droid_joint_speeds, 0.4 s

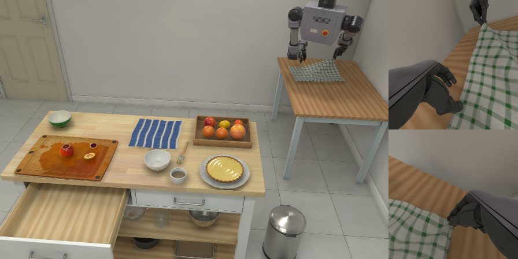R joints 44 -9 38 16 -63 -18, 630 -95 116, -30 16 -94, 88 42 -21, 0, tips 14 47 124, 21 53 127, 5 47 124, -12 43 56, -28 40 50. L joints 0 -7 94 10 -57 -14, 482 173 79, 1 -15 -99, -98 20 -4, 44, tips 15 -17 125, 23 -76 125, 5 -77 125, -11 -40 66, -27 -38 60. Torso joints 574. Base. Camera -2738 -407 1452, 71 39 -58, 49 -87 2

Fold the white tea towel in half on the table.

[-0.08, -0.02, 0.04, -0.07, 0.17, -0.03, 1.00, 0.000, 0.000, 0.000, 0.000, 0.000, 0.000, 0.000, 0.000, 0.000, 0.000, 0.000, 0.000, 0.000, 0.000, 0.000, 0.00, 0.00, 0.00, 0.00, 0.00, 0.00, 0.54, 0.000, 0.000, 0.000, 0.000, 0.000, 0.000, 0.000, 0.000, 0.000, 0.000, 0.000, 0.000, 0.000, 0.000, 0.000, 0.000, 0.000, 0.000, 0.000]
